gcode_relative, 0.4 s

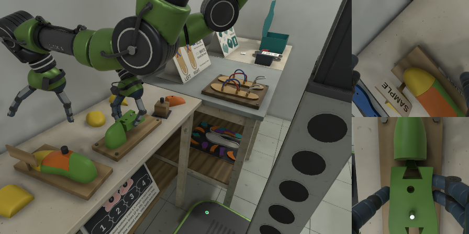R 414 140 892, -4 25 -97, 99 17 0, 48, tips 0 -32 144, 12 32 147, -12 34 146. L 558 336 954, 20 26 -95, -58 -75 -33, 126, tips 0 75 145, 12 -74 147, -12 -74 147. Base. Camera -56 574 1312, 45 -71 -54, -83 -56 5

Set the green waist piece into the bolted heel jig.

T1 G91 G1 X-0.8 Y0.2 Z-0.2 A0.0 B0.0 C0.0 S33.1
T1 M100 (thumb) 0.0 -1.4 0.8
T1 M100 (index) 0.0 -1.1 -1.0
T1 M100 (middle) 0.0 -1.0 -1.0
